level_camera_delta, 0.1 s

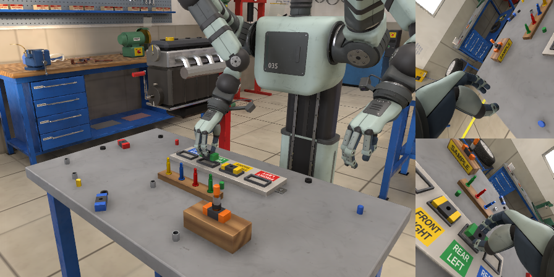R 1 358 892, -1 100 1, -68 0 -74, 20, tips 12 22 104, 20 54 105, 5 55 105, -9 35 47. L 290 257 601, 0 100 1, 84 0 55, 34, tips 13 -16 104, 20 -62 105, 5 -63 105, -9 -34 55. Base. Camera 411, 0 34 94, 100 0 0

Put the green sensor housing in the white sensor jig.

R498504500500500500486t501510498i499494499m499496499r500501499 L498500501500500500501t500501500i500500500m500500500r501501500 B500500500
